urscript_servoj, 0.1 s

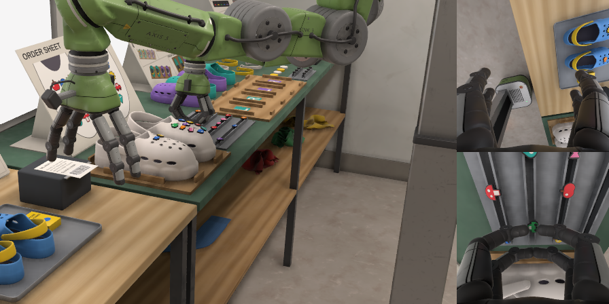R joints 2 11 25 60 149 118 -40, 552 -181 29, 1 14 -99, -100 1 0, 10, tips 19 -12 131, 18 13 131, -18 6 127, -18 -6 127. L joints 50 15 69 23 128 138 -118, 414 594 227, 0 0 -100, 97 -26 0, 126, tips 18 74 147, 18 -74 147, -18 -74 147, -18 74 147. Torso joints 788. Base. Camera -87 1448 626, 28 -89 -36, -95 -32 4
servoj([0.0434, 0.1984, 0.4284, 1.0441, 2.5953, 2.0519, -0.7066]) # right
rq_move(236) # right
set_thumb([0.019, -0.012, 0.131]) # right
set_index([0.018, 0.013, 0.131]) # right
set_middle([-0.018, 0.006, 0.127]) # right
set_ring([-0.018, -0.006, 0.127]) # right
servoj([0.8745, 0.2641, 1.2099, 0.4046, 2.2330, 2.4037, -2.0509]) # left
rq_move(0) # left
set_thumb([0.018, 0.074, 0.147]) # left
set_index([0.018, -0.074, 0.147]) # left
set_middle([-0.018, -0.074, 0.147]) # left
set_ring([-0.018, 0.074, 0.147]) # left
set_torso([0.788])
set_base([0.000, 0.000, 0.0000])

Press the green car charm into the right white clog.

servoj([0.0056, 0.1334, 0.5372, 1.1189, 2.5027, 2.2091, -0.7463]) # right
rq_move(255) # right
set_thumb([0.019, -0.003, 0.126]) # right
set_index([0.018, 0.000, 0.123]) # right
set_middle([-0.018, 0.001, 0.124]) # right
set_ring([-0.018, -0.001, 0.124]) # right
servoj([0.8753, 0.2643, 1.2094, 0.4047, 2.2337, 2.4033, -2.0512]) # left
set_base([0.000, 0.000, -0.0001])
